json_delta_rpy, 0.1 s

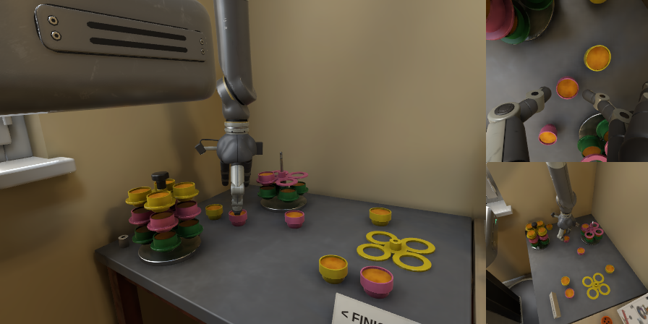R 483 185 68, -5 6 -100, 76 65 0, 56, tips 0 -41 175, 30 125 157, 0 39 178, -30 122 160. Camera -59 -277 324, 76 61 -22, 61 -79 -8

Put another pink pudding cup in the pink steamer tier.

{"arm": {"position": {"x": 0.0, "y": 0.1, "z": -0.6}, "rotation": {"roll": -0.1, "pitch": 0.0, "yaw": -0.4}}}
